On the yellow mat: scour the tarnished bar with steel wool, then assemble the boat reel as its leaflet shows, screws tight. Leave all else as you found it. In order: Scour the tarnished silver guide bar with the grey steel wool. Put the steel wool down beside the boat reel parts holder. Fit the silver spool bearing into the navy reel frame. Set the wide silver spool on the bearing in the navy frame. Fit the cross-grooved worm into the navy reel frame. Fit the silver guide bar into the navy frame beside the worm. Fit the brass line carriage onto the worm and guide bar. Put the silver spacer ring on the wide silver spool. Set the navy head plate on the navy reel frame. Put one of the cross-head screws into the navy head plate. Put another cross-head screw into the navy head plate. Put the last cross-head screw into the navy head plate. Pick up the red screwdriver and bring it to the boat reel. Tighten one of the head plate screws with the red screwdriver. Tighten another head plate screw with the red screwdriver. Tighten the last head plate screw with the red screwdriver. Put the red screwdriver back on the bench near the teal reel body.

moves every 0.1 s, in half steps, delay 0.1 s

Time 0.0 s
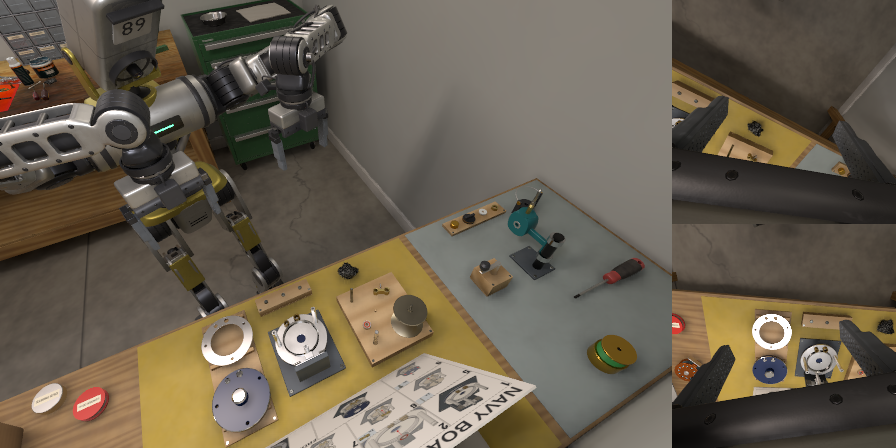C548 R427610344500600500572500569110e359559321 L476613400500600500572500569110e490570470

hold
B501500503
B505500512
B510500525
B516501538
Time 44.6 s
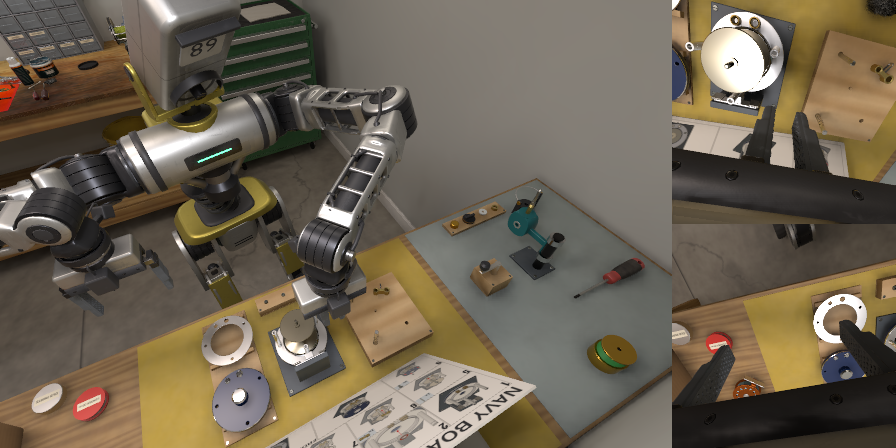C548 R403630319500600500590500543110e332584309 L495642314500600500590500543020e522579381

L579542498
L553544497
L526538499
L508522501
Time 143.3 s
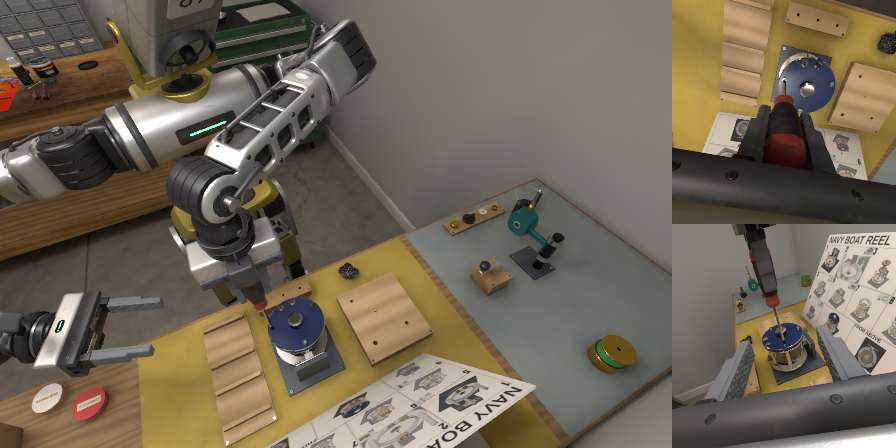C548 R427615299597518518518500402066e316587327 L463613311501600500594500534029e500551372

L500508500502614502500e513524493
L500508500502614502500e511522495
L500508500502614502500e511524495
L498508500500614500500e511524495
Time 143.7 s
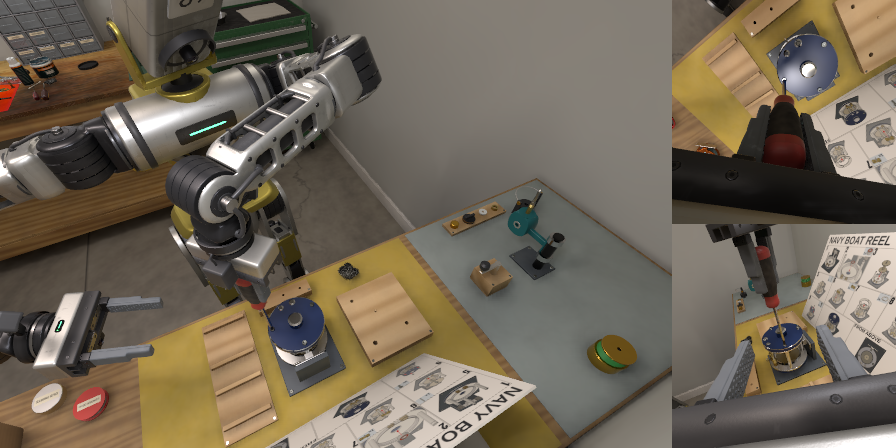C548 R427615299597518518518500402066e316586327 L463613311500600500589500455029e502555371

L500508502500614500500e509520495
L500508502500616500500e509522495
L500508500502616502500e508522497
L502508500502614500500e506518497
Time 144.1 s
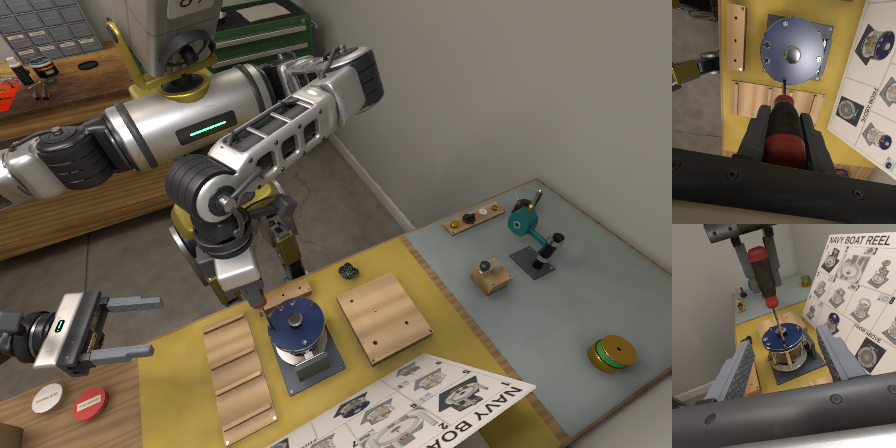C548 R427615299597518518518500402066e316587327 L463613311501600499527499404029e504559371

L502508502500614500500
L502508502500614500500
L502508500502614500500e506520497
L502508500502614500500e504518496
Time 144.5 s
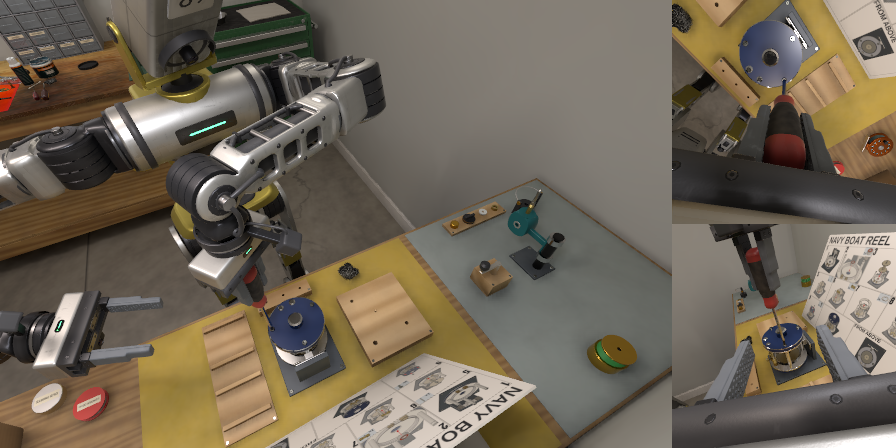C548 R427615299597518518518500402066e316586327 L463613312500600499448500414029e505562370

L502508500502614500500e504516498
L502508500502608502500e504516498
L502508498502570502500
hold
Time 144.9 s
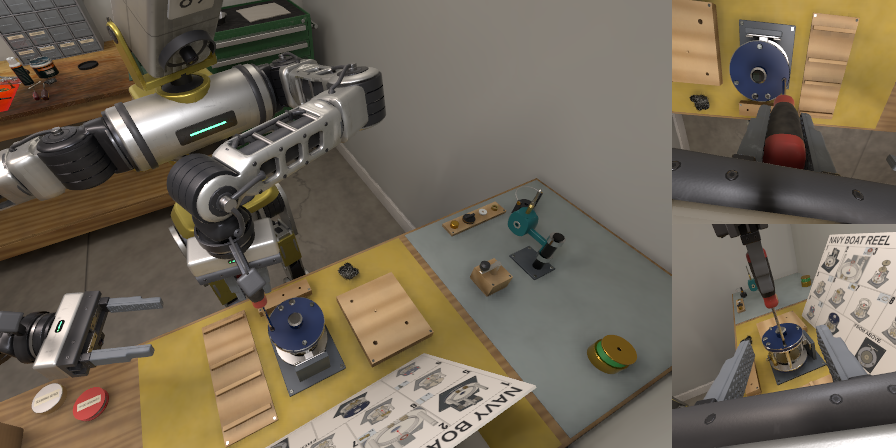C548 R427615299597518518518500402066e316587327 L463613312500600500403500478029e506565369

L500508500500506500500
hold
hold
L500498500500482500500
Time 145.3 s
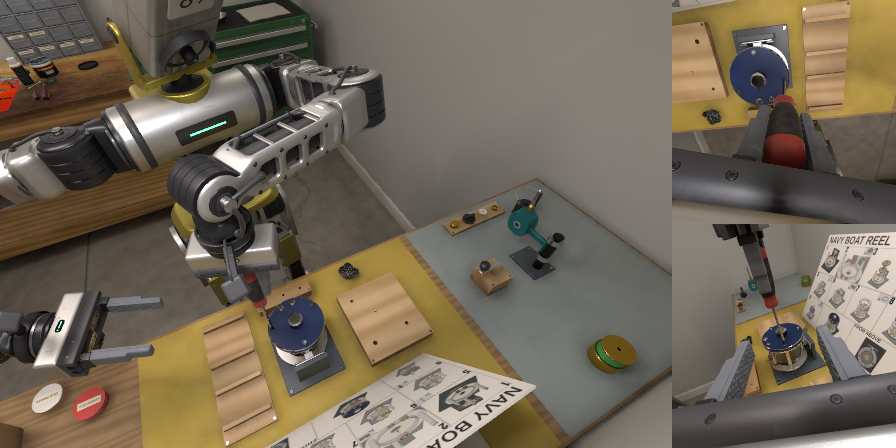C548 R427615299597518518518500402066e316587327 L463613312500600500401500489029e506565369

L500490500500458500500
L500488500500426500500
L500492500500402500500e498484504
L500498498500390500500e496482504
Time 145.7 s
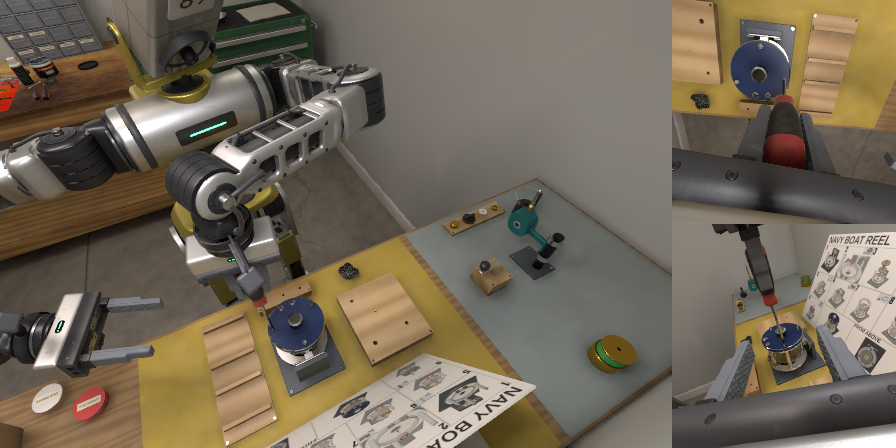C548 R427615299597518518518500402066e316587327 L463612312500600500408500460029e505564369

L498500498500386500500
L498500498500386500500e496486504
L500500498500386500500
L500500500500386500500e496482504
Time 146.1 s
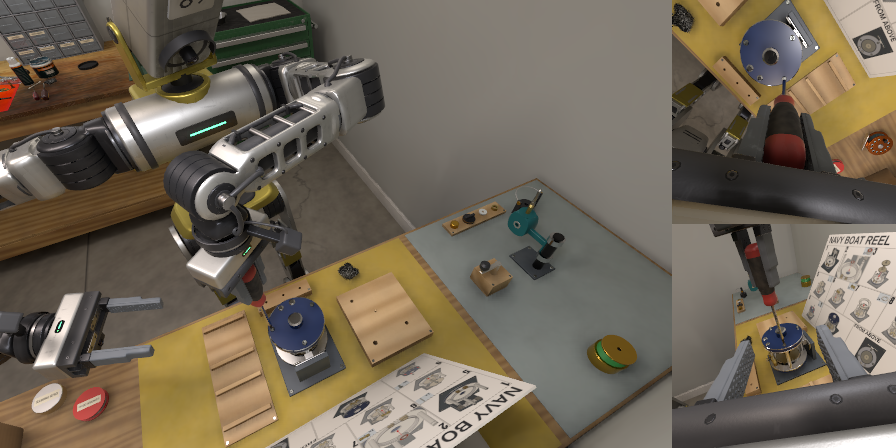C548 R427615299597518518518500402066e316587327 L463611311500600500467500406029e504561370

L500500500500386500500
L500498500500388498500
L500500498500388500500e491482505
L500500498498386500500
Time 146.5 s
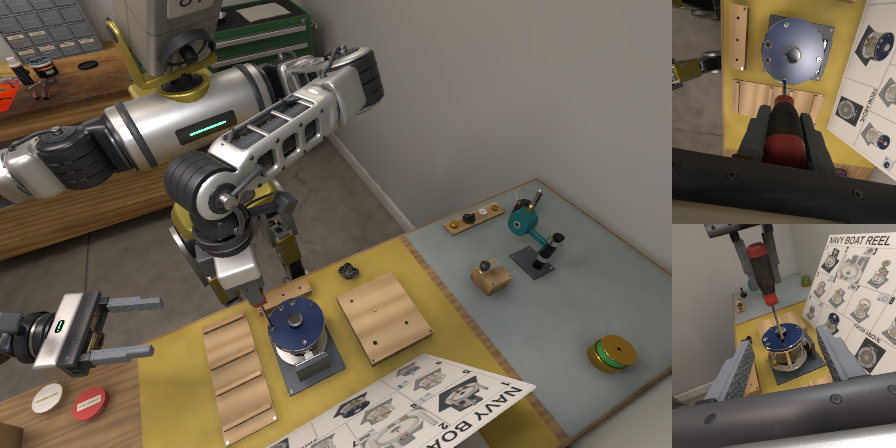C548 R427615299597518518518500402066e316586327 L463612311500600500547500412029e504558371

L500500500500386500500
L500498500500386500500e490480503
L502498498500386500500
L502500500500386500500e489476507
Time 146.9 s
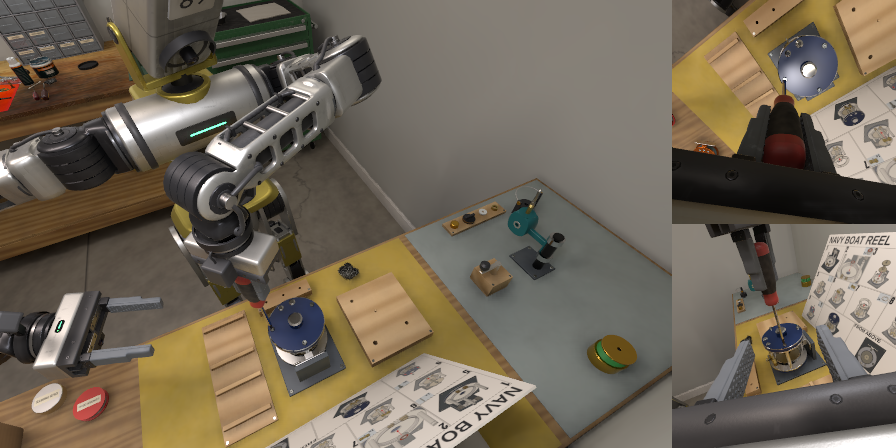C548 R427615299597518518518500402066e316587327 L463612311500600500597500476029e502554372

L502500500500386500500
L502498500500388500500
L500500500500388500500e487476509
L502500500500386500500
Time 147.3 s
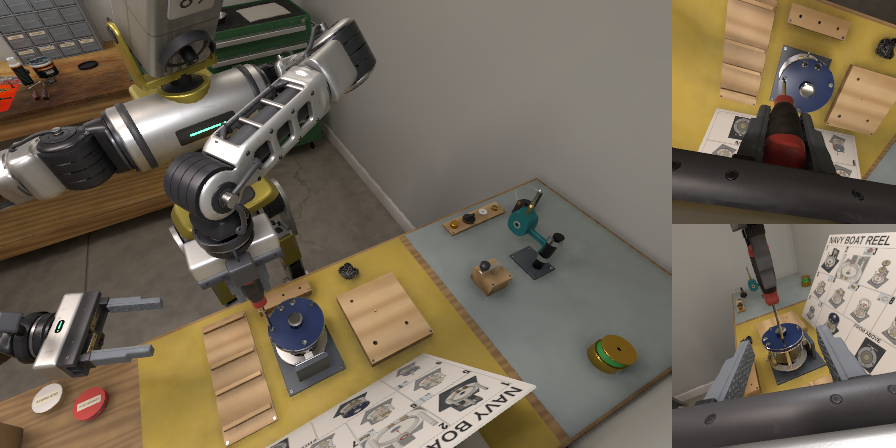C548 R427615299597518518518500402066e316587327 L463611311500600500583500556029e500550373

L500498502500386500500
L500500502500386500500e481476508
L502502502500392498500
L502506500500416498500
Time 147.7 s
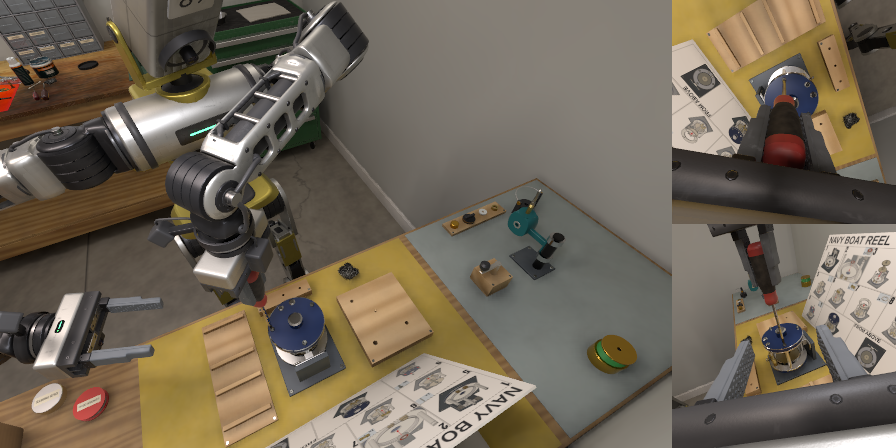C548 R427615299597518518518500402066e316586327 L463612311500600500514500599029e496545374

L500514500498452500500
L500512500500518500500e517520494
L500508500500576500500e527530491
L500508498500606500500e525530492
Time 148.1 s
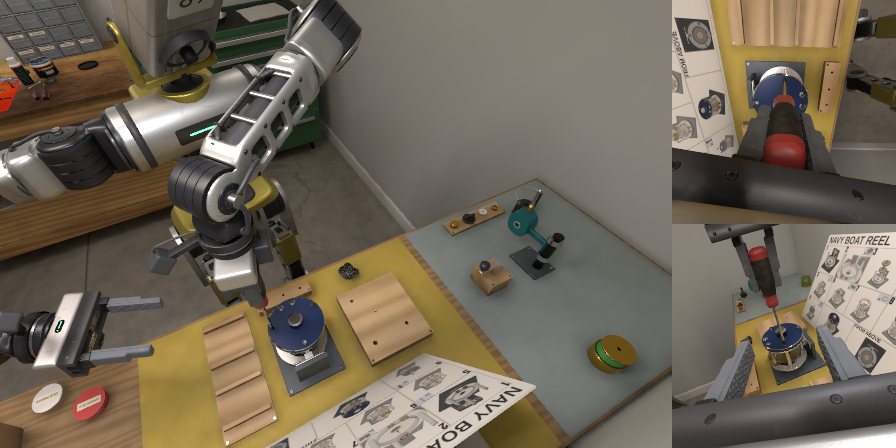C548 R427615299597518518518500402066e316586327 L464613311500600500482500598029e495544374

L500508498500614502500e519528492
L500508498502614502500e517528492
L500508498502614500500e515526491
L498508500500614500500e515526493
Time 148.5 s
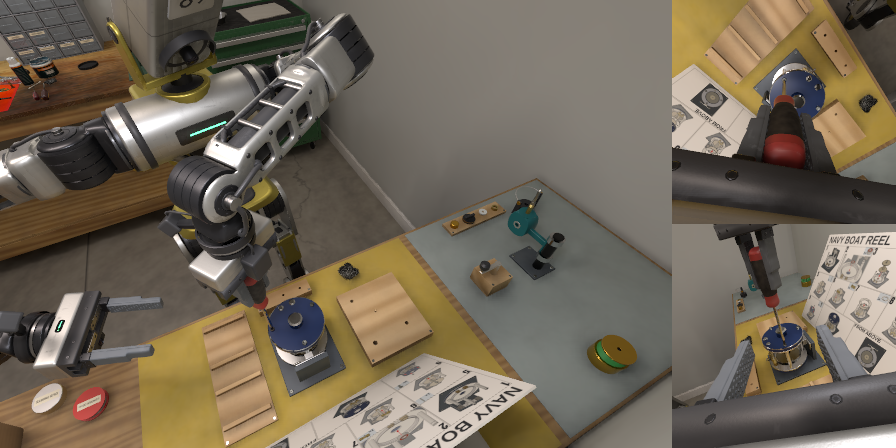C548 R427615299597518518518500402066e316587327 L463613311500600500557500582029e499549373

L498508500500616500500e515528493
L500508498502616502500e511524493
L500508498502614502500
L500508500500614502500
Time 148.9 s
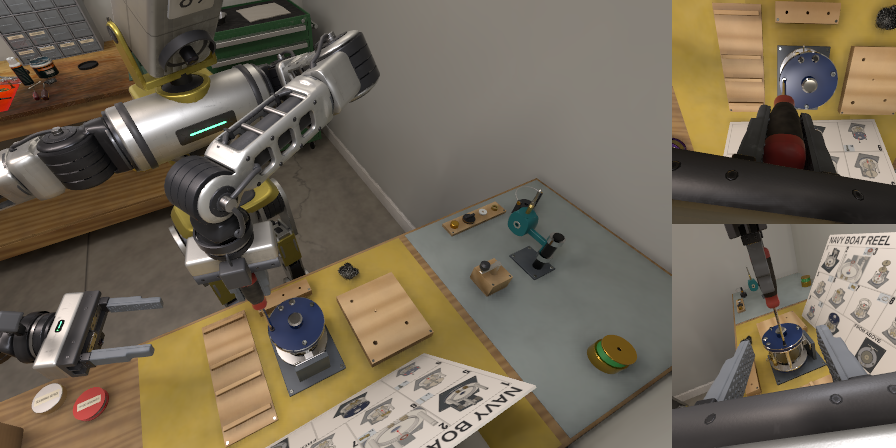C548 R427615299597518518518500402066e316586327 L463613311501600500599499514029e502554372

L498508502500614500500e511522495
L498508500500614500500e507518495
L500508500502614500500e506520497
L500508500502614502500e508522497
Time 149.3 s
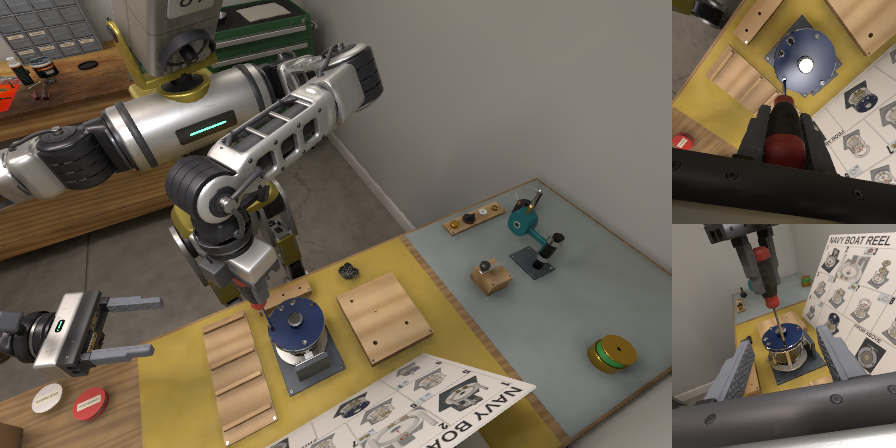C548 R427615299597518518518500402066e316586327 L463613311501600500578499437029e503558371

L500508500500614502500e508520497
L500508502500616500500e508520497
L500508502500616500500e508520497
L502508500502614502500e506508501
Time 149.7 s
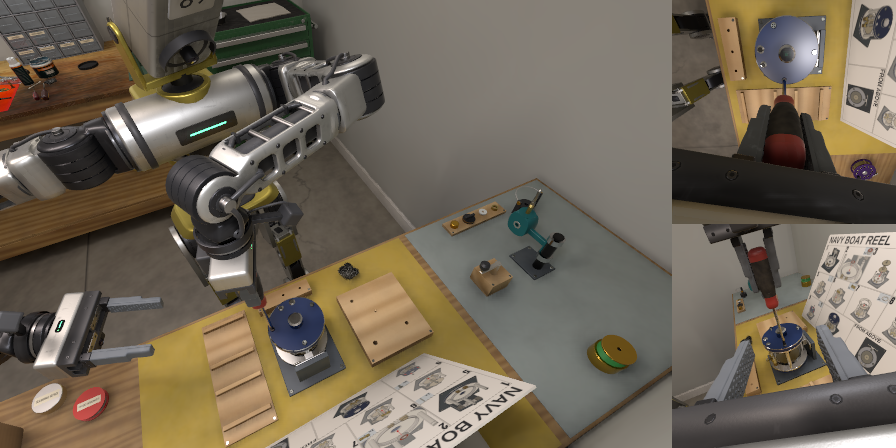C548 R427615299597518518518500402066e316587327 L463613311500600500507500400029e504561370

L502508500502614502500e504510498
L502508500500614500500e506514499
L500508500500614500500e504518496
L502508500500614500500e506520497
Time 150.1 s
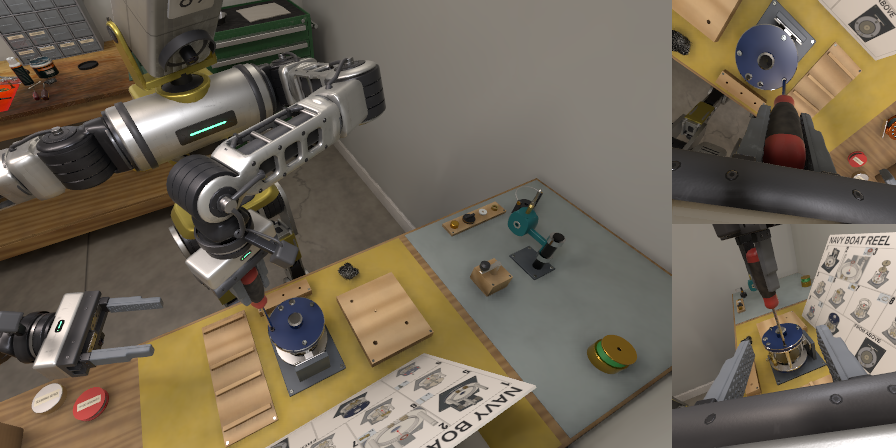C548 R427615299597518518518500402066e316586327 L463613312500600500432500427029e505563370

L502508500500608502500e508518499
L502508500500568502500
L500508498500528500500
L500508498
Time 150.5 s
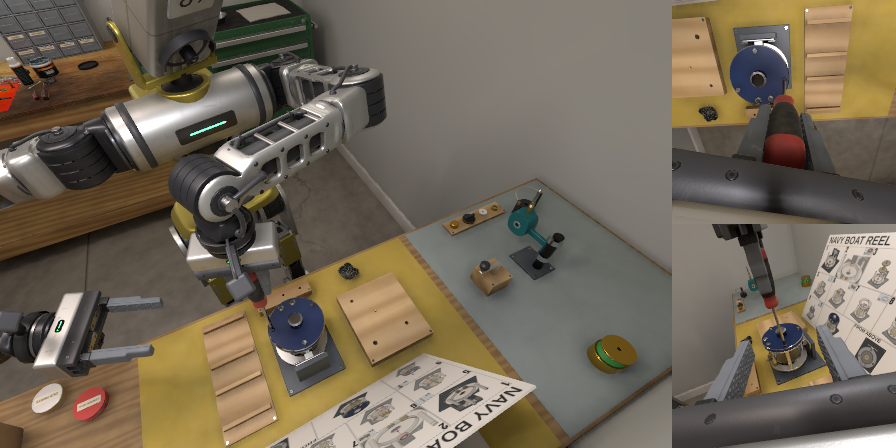C548 R427615299597518518518500402066e316586327 L463613312500600500401500486029e506565369

hold
L502506500500498502500
L500498500500482502500
L500490498500460500500
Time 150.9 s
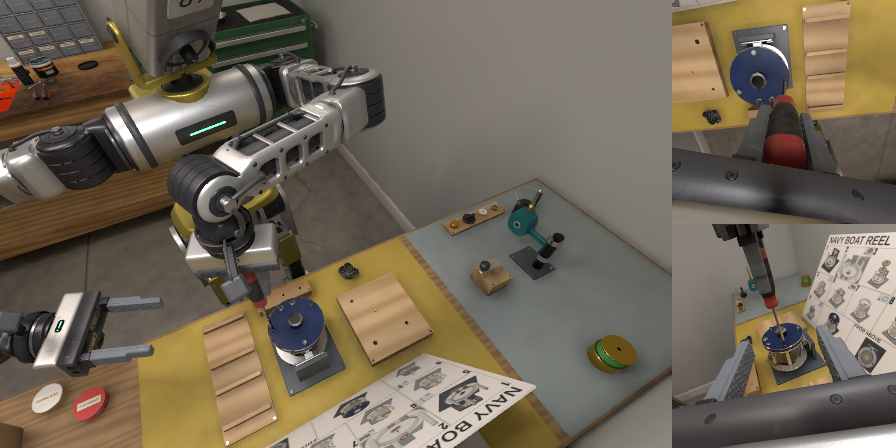C548 R427615299597518518518500402066e316586327 L463613312500600500401500488029e506565369

L498488500500428500500e494488499
L498494500500402500500e496482504
L500498500500388500500
L500500498500386500500
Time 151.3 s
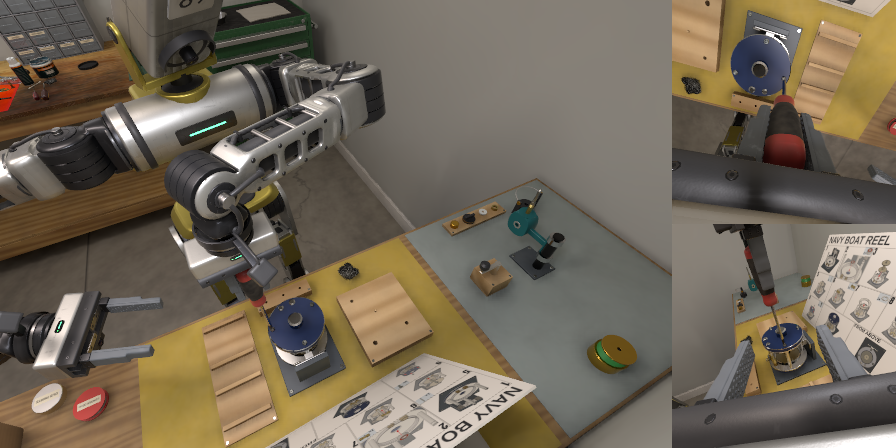C548 R427615299597518518518500402066e316586327 L463612312500600500418500443029e505563370

L500500498500386500500e496484504
L500500498500386500500
L500498500500386500500
L500498500500388500500e494482503
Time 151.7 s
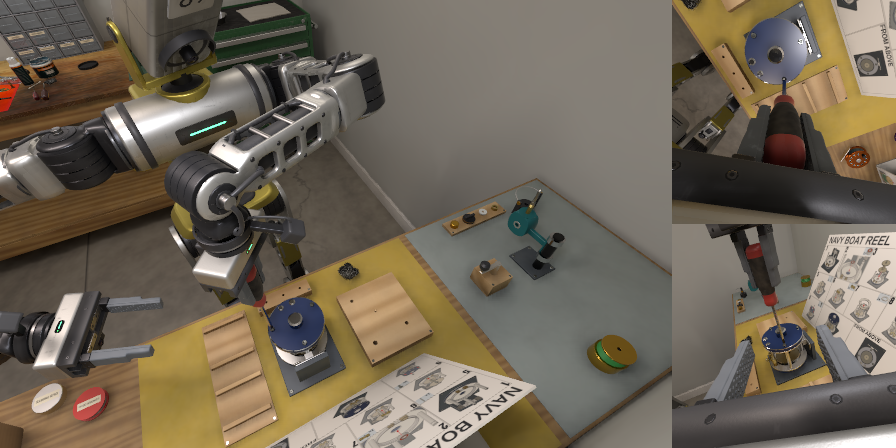C548 R427615299597518518518500402066e316586327 L463612311500600500487500401029e504560370

L500500498500388500500
L500500498500386500500e491480505
L500500500500386500500
L500498500500386500500
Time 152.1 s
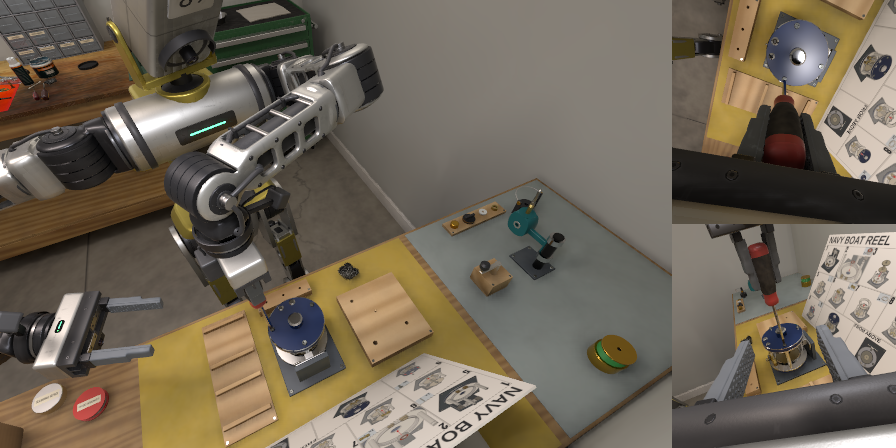C548 R427615299597518518518500402066e316586327 L463612311500600500565500424029e503556371

L500500500500386500500e491480505
L502500498500386500500
L502500500500388500500e487476505
L502500500500388500500
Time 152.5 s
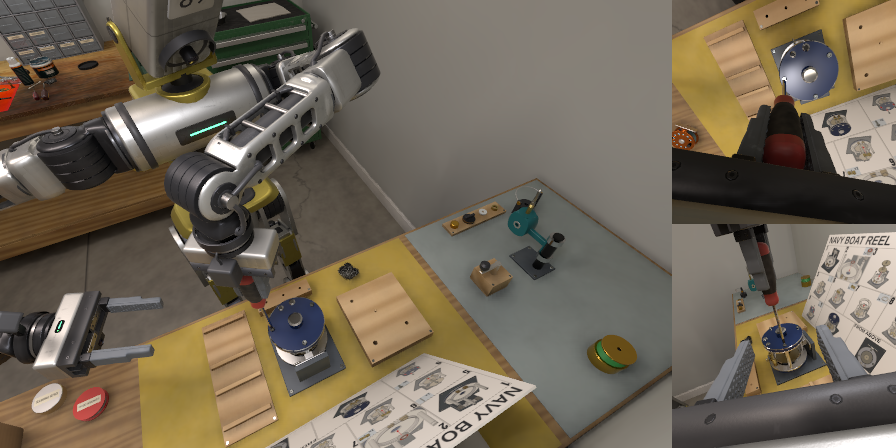C548 R427615299597518518518500402066e316586327 L463612311500600500600500497029e501552372

L500498500500386500500
L500498500500386500500e483476506
L502500500500386500500
L502500502500386500500
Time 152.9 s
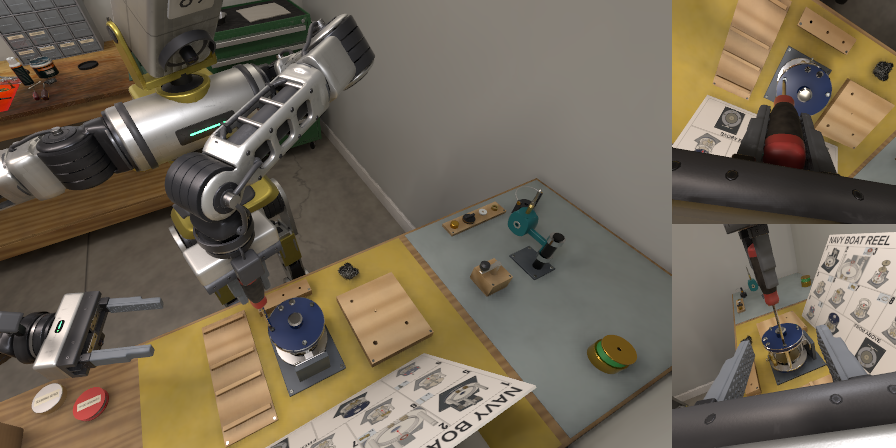C548 R427615299597518518518500402066e316586327 L463612311500600500570500572029e498548373

L500500502500386500500e479474508
L500500502500392500500
L500506500500416498500e494494501
L500514500500452498500
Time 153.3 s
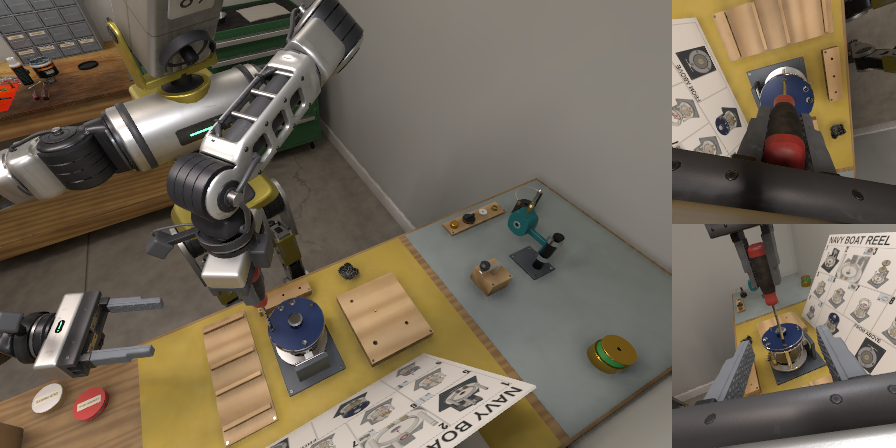C548 R427615299597518518518500402066e316586327 L464612311500600500494500600029e495543375

L500514500500518500500
L500508500500578500500
L500508498500606500500
L500508498502612502500
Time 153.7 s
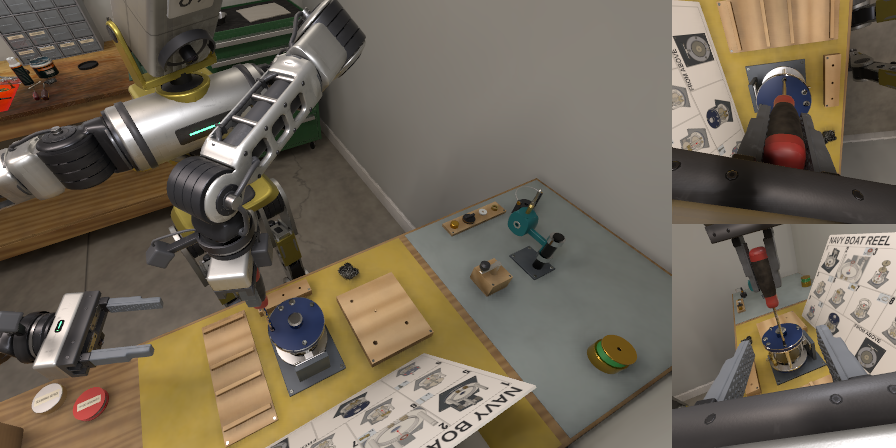C548 R427615299597517518518500402066e316586327 L463613311501600500500500600029e496545374

L500508498502614502500e517526494
L500508498500616502500e513520495
L498508500500614500500
L498508500500614500500
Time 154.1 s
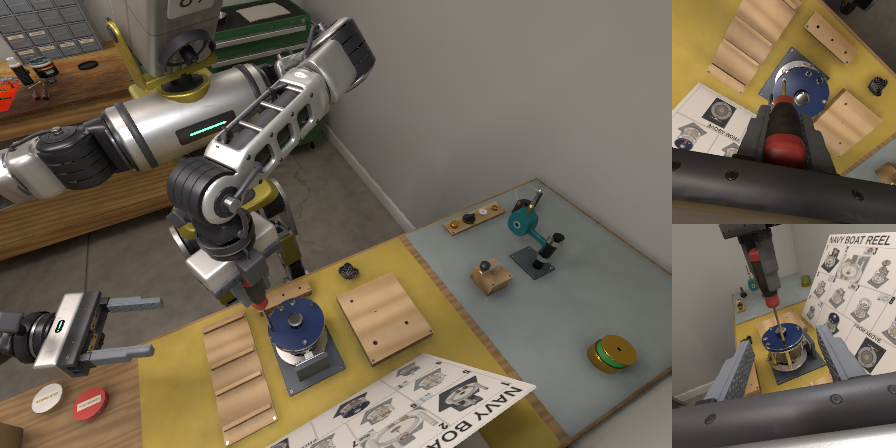C548 R427615299597518518518500402066e316586327 L463613311500600500573500569029e500550372

L500508500500614502500e515524493
L500508498502614502500e511522495
L498508500502614500500e509522495
L498508500500616500500e509522495
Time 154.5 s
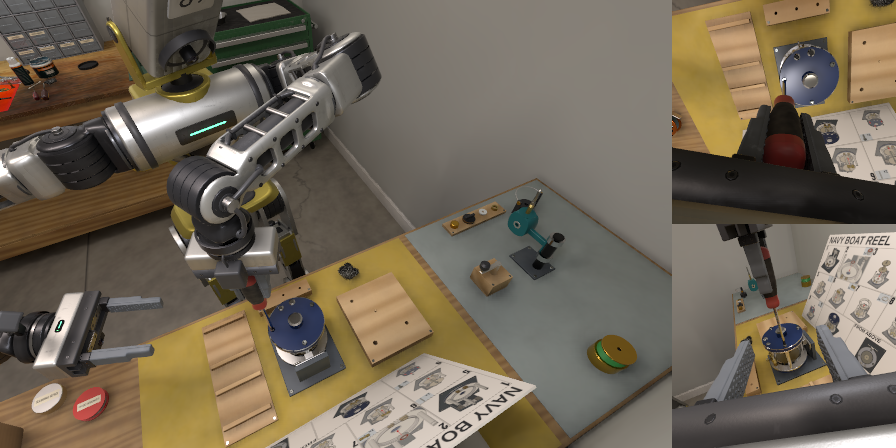C548 R427615299597518518518500402066e316586327 L463613311500600500600500494029e502554371

L500508500500616502500e511522495
L500508500500614502500e511522495
L500508500500614500500e509522495
L500508500500614500500e508520497
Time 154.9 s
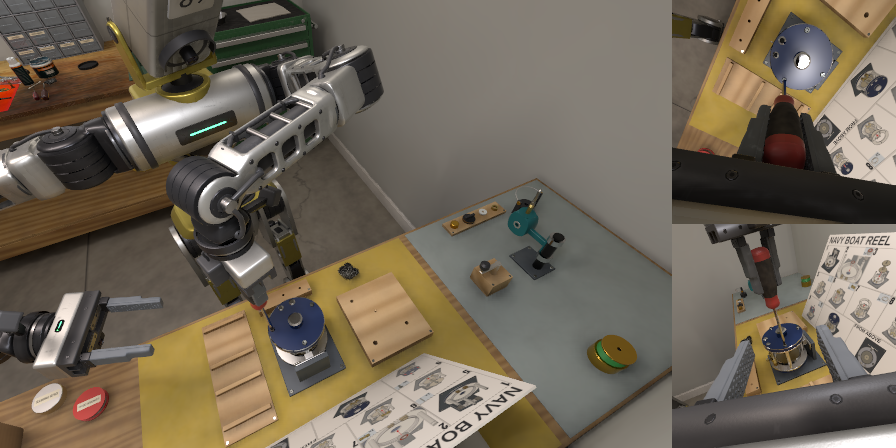C548 R427615299597518518518500402066e316586327 L463613311500600500564500423029e504558371

L500508500500614502500e508520497
L500508500500614502500e508520497
L500508500500614500500e504512498
L500508500500614500500e504510498
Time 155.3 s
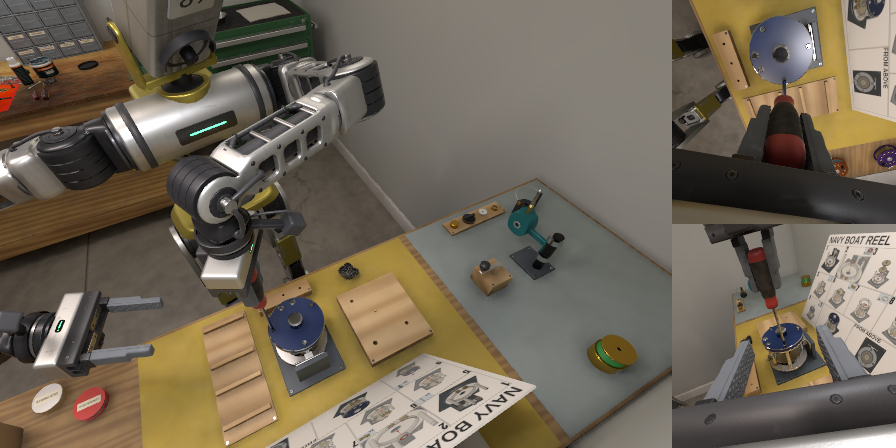C548 R427615299597518518518500402066e316587327 L463613311500600500487500401029e505562370

L502508500500614502500e506512499
L502508500500616502500e506516497
L502508500500616502500e506518497
L502508500500606500500e504516496
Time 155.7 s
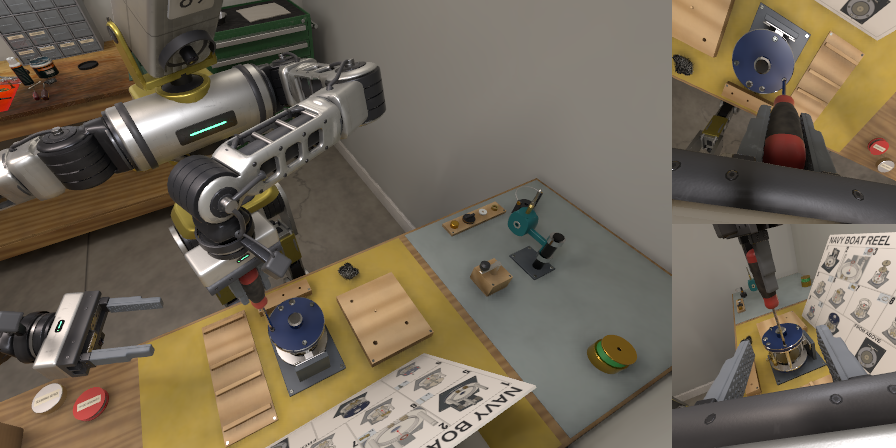C548 R427615299597518518518500402066e316587327 L463613311500600500419500442029e505563370

L500508500500568500500
L500508500500528500500
hold
hold
